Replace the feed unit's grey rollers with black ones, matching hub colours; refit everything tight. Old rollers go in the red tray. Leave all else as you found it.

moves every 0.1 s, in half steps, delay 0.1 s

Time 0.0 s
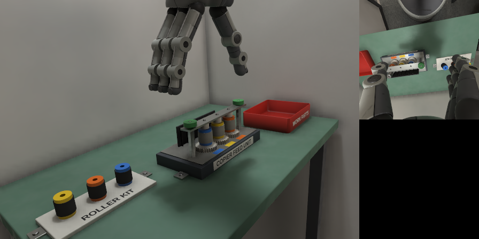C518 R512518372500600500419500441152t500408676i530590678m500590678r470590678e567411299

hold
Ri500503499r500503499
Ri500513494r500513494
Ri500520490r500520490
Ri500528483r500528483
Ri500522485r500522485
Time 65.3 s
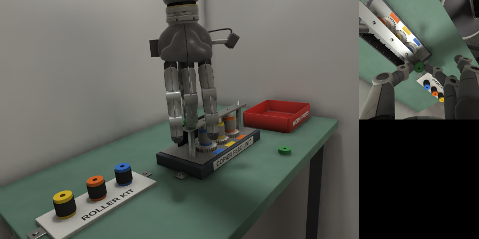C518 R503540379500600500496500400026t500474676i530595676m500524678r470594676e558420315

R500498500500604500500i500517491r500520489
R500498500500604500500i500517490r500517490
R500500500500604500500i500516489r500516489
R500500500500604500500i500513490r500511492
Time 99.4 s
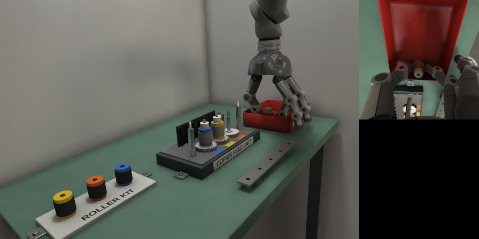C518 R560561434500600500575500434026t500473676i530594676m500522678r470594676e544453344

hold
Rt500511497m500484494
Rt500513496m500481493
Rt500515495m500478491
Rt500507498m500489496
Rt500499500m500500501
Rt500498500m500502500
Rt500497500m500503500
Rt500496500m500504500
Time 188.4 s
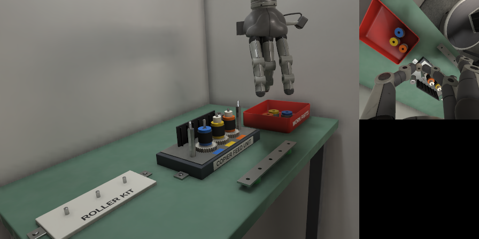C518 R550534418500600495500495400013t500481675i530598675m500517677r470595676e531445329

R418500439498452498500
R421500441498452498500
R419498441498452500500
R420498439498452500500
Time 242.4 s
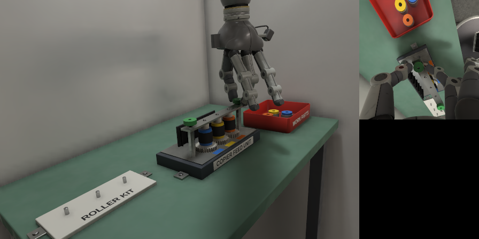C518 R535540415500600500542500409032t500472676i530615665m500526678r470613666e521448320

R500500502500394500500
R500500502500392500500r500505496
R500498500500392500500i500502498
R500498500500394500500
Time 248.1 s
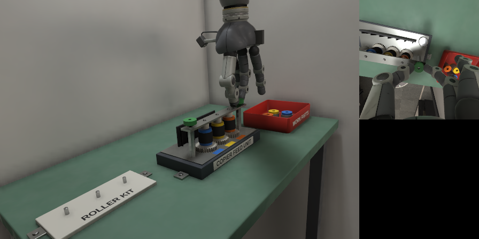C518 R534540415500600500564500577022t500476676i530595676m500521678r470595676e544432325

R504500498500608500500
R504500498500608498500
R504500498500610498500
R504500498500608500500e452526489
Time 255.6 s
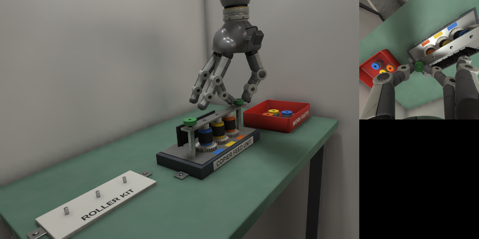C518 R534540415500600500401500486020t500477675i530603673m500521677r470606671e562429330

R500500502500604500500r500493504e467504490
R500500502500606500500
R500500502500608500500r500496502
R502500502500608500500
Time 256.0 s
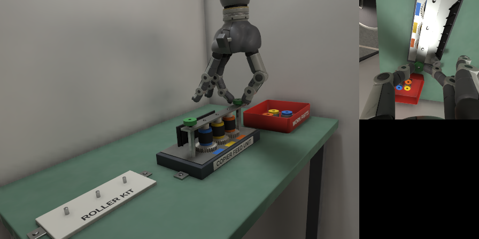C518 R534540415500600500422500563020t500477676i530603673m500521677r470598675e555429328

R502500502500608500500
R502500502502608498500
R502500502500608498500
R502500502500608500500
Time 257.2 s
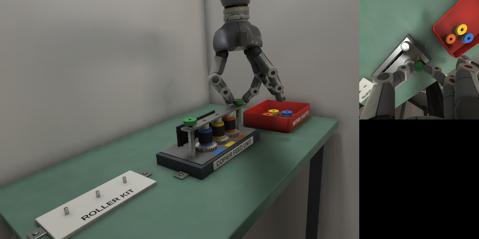C518 R535540415500600500600500493020t500477676i530603673m500520677r470595677e532438322

R502500498500608498500
R502500500500608498500
R502500500500608500500
R500500498500608500500
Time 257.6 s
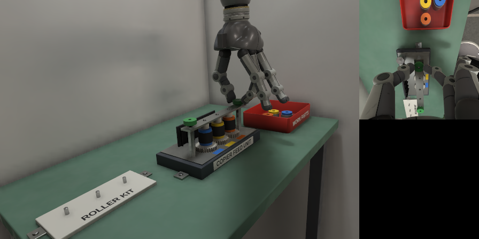C518 R535540415500600500561500421020t500477676i530603673m500520677r470595677e523445320

R500500500500608500500
R500500500500608500500
R500500500498608500500
R500500500498604500500
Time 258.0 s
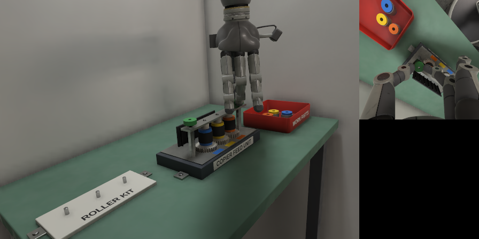C518 R535540415500600500481500402020t500477676i530603673m500520677r470595677e514455319

R500500500500570500500
R500500500500526500500
hold
hold
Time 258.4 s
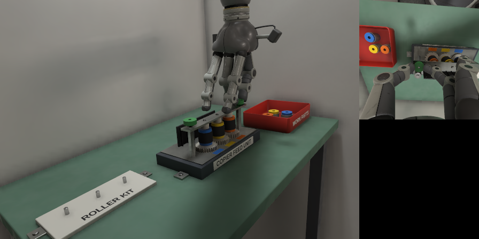C518 R535540415500600500434500425020t500477676i530603673m500520677r470595677e510463320

R500500500500498500500t500506498i500503498m500490497e494512501
R500500500500496500500t500501500i500501500m500498500e490520501
R500500500500496500500t500499500m500501500e492516501
R500500500500488500500t500497500m500502500e496508500
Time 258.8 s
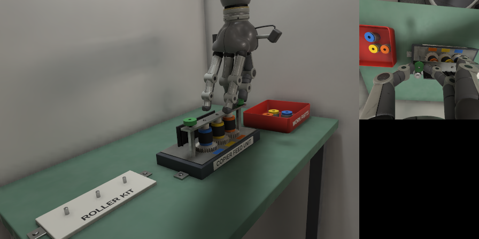C518 R535540415500600500435500424021t500477676i530602674m500521678r470595677e509465320

R500500500500454500500t500496499m500503499
R500498500500418500500t500496500i500499501m500503500
R502496500500398500500t500496500i500503498m500503500r500505497
R502498500500392500500t500498500i500510493r500515492
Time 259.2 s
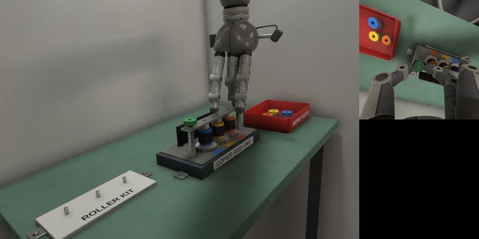C518 R534540415500600500465500406028t500473676i530603673m500524677r470595677e511461320

R500500500500392500500i500516489r500517491
R502500500500394500500i500516488r500516490
R502498500500400500500i500512491m500501500r500515489e543452503
R502498500500408500500i500507494r500512490
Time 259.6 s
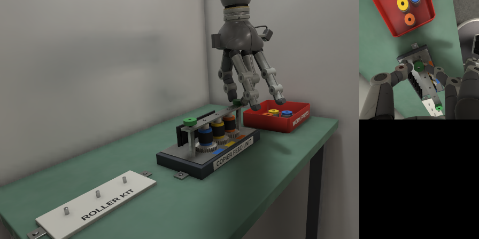C518 R535540415500600500547500412031t500472676i530617664m500526678r470611668e519449320

R500498500500406500500r500509493
R498500500500398500500i500502498r500505496
R500500500500394500500i500503497
R500500500500392500500
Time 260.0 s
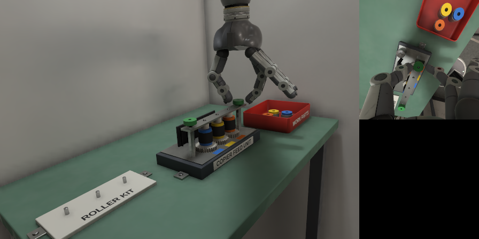C518 R535540415500600500595500469032t500471676i530622660m500527678r470624657e528441321

R500498500500392500500i500504496
R500498502500394500500
R500500502500394500500
R500500500498392500500
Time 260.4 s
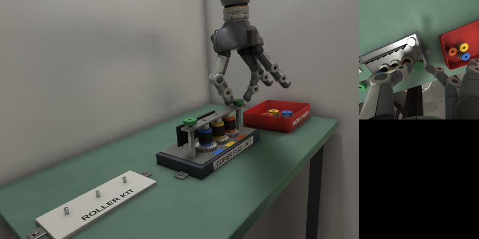C518 R535540415501600500587499550032t500471676i530622659m500527678r470624657e537435323

R500498500498392500500
R500498500500394502500
R500500500500394502500
R500500498500392500500
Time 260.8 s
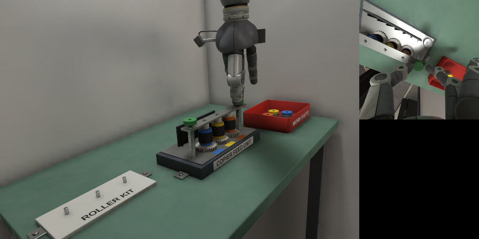C518 R535540415500600500520500598032t500471676i530622659m500527678r470624657e546431325

R498500500500392500500
R500500500500392500500e523496507
R500500500500392500500
R498500498500394500500
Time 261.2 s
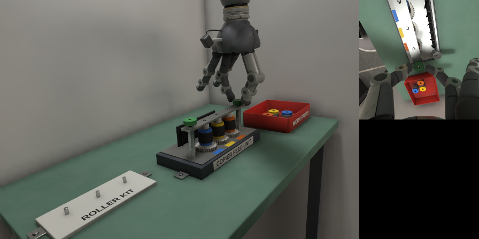C518 R535540415500600500440500580032t500471676i530622659m500527678r470624657e553430327

R500500498500396500500
R502500500500396500500
R502500500500396500500
R500500500500398500500
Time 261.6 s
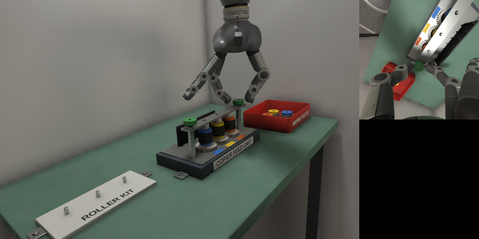C518 R534540415500600500401500510032t500471676i530622659m500527678r470624657e559429329

R500500500500398500500
R500498500500398500500
R502500500500398500500
R500502500500398500500
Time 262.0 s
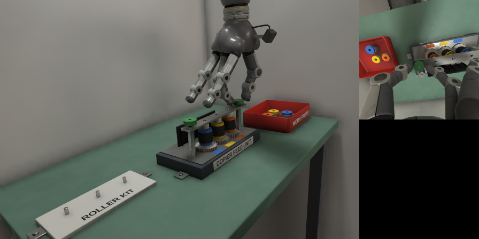C518 R535540415500600500424500435032t500471676i530622659m500527678r470624657e565428331

R500502498500410500500
R500500500500450500500
R500500500
hold
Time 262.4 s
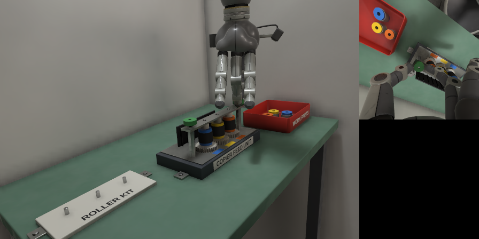C518 R535540415500600500476500403032t500471676i530622659m500527678r470624657e570429333

hold
Rt500505500i500503497m500496500
hold
Rm500496500
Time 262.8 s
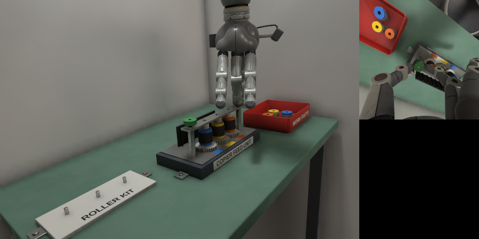C518 R535540415500600500476500403029t500473676i530622660m500525678r470624657e570429333

Rt500505500m500496500
Rt500501500m500499500
Rt500505499i500502498m500493498r500499501
Rt500509497i500498502m500486495r500495504
Rt500511496i500494505m500483494r500491508
R500500500500514500500i500492506m500484494
R500500500500554500500t500512496i500492506m500483494r500492506
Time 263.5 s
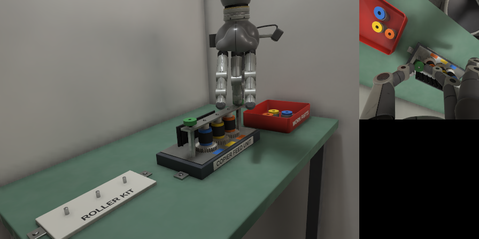C518 R535540415500600500475500403022t500477676i530618663m500522678r470620661e570429333

R500500500500590500500i500494505r500492506
R500500500500604500500i500494504r500492505e467498490
R498500500500606500500i500496502r500492505
R498500500500606498500
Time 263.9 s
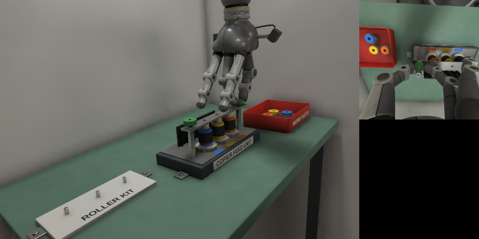C518 R535540415500600500425500433021t500477676i530610669m500522678r470610669e565428331

R500502502500606500500r500494504
R500502502500606500500
R500500502500606500500
R500502502500606500500r500499500
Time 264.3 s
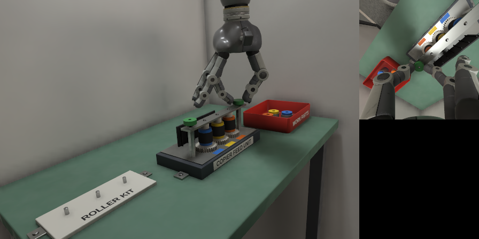C518 R534540415500600500401500510021t500477676i530602674m500521678r470603673e559429329

R500502502500606500500r500501499
R502502502500606500500
R502502502500606500500r500498501
R502502502500604500500
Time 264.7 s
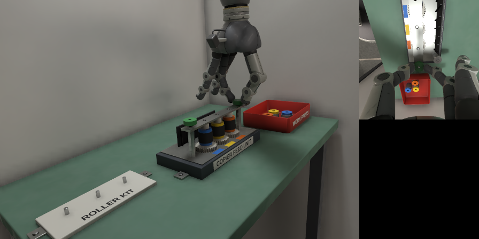C518 R534540415500600500440500580021t500477676i530602674m500521678r470602673e553430327

R502502502500606498500
R502502502500608498500e461512490
R504502502500610500500
R504502502502610500500
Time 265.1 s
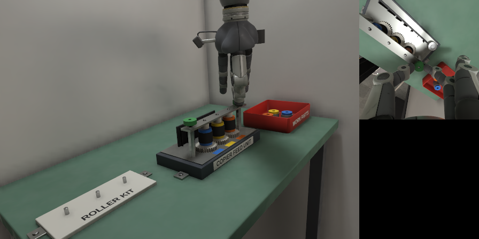C518 R534540415500600500519500598021t500477676i530602674m500521678r470600674e546432326

R504502500500610500500t500508497i500507496m500488496
R504502500500610500500t500505498i500509494m500494498r500502498
R504502500500612498500i500511492r500505496
R502502500500612498500i500511493m500495498r500508495e452528489
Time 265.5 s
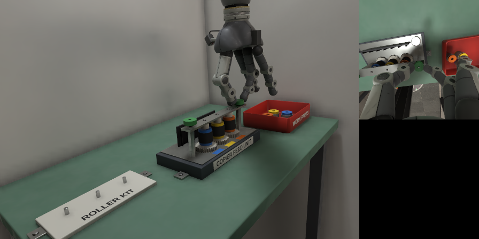C518 R535540415499600500587501550021t500476676i530605672m500521678r470600674e538435323

R502502500500610500500i500510493m500495499r500508495
R502502500500610500500i500508494r500507496
R502502498500612498500
R500502498500612498500i500502498r500503498
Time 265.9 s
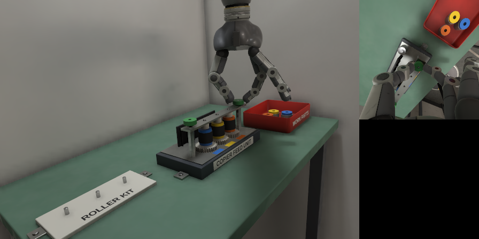C518 R535540415500600500594500466020t500477675i530615665m500520677r470608669e528441321

R500504500500610500500i500500499
R500504500500584500500t500505499i500499501
R500504498500540500500i500496503m500495498
Rr500501500
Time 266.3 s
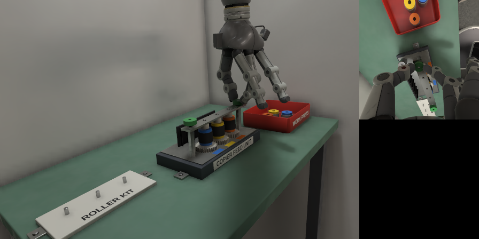C518 R535540415500600500543500410018t500478675i530616664m500520678r470611667e520448320

Ri500499500
R500504500i500500499
Rt500502499i500501500m500497499
R500504498498496500500t500499500m500499500
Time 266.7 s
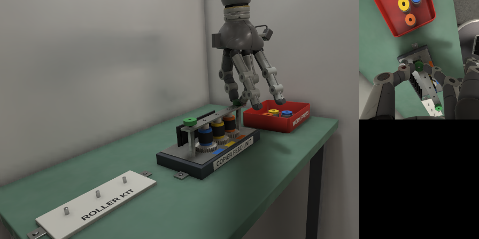C518 R535540415500600501538501408018t500478675i530613666m500520677r470613667e519449320

R500504498498494500500t500498500i500499501m500501500
R500504500500494500500t500497500m500503500
R500504500500480500500t500496500i500502498m500504500
R500504498498452500500t500496500i500505496m500504500
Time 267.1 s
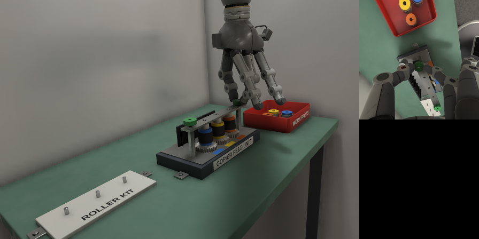C518 R535540415500600500541500409021t500477675i530610669m500521677r470612667e520448320

R500504500498434500500t500496500i500505496
R502504500500426500500t500498500
R500504500500424500500
R500502500500424500500i500505497e523482503
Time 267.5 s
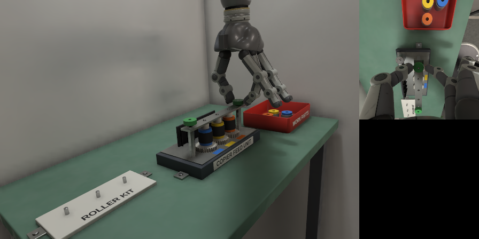C518 R535541415500600500577500436030t500472675i530609670m500525677r470612667e525444321

R500502500500442500500i500509494m500501500r500504497
R500500500500474500500t500499500i500506495r500508494
Ri500505496r500510492
Ri500506495m500501501r500508493
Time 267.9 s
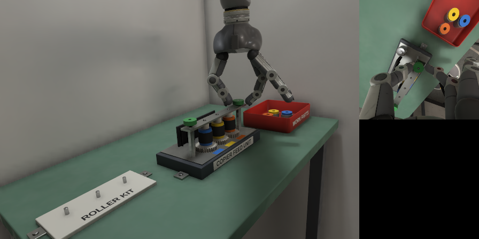C518 R535542415500600500596500473030t500472675i530614666m500526677r470616665e528441322

Ri500507494
Rt500504500i500511491m500496500r500503497
Rm500495500
Rm500495500
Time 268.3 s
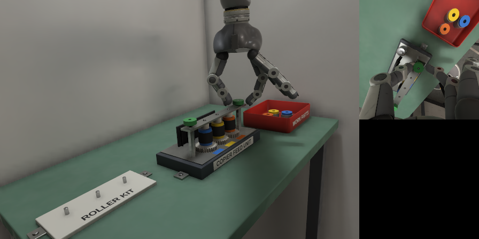C518 R535541415500600500596500473031t500472675i530616664m500526678r470623658e528441322

Rt500499500m500495500
Rm500495500
Rt500500501m500499499
Rt500507498i500499501m500490496r500497503
Rt500514496i500495504m500481492r500494505
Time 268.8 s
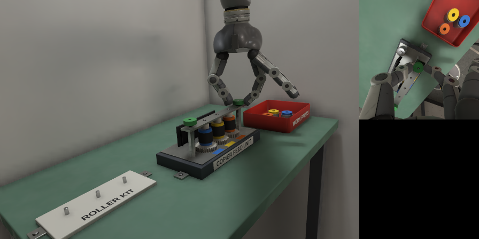C518 R535541415500600500596500473024t500473676i530624657m500520678r470624657e528441322

Rt500517494i500491507m500474489r500493506
Ri500492507m500475489r500492506
R500500500500518500500t500516494i500492506m500475489r500492506
R500500500500550500500i500492506r500492506
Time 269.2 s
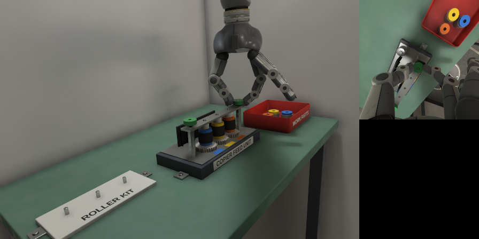C518 R535542415500600500596500473020t500475675i530617664m500519677r470617663e528441322

R500500498500570500500i500492505r500492505
R500500500500576500500t500516494i500492505r500492505
R500500500500578500500i500493504r500492505
R500498500500578500500i500493504r500492505
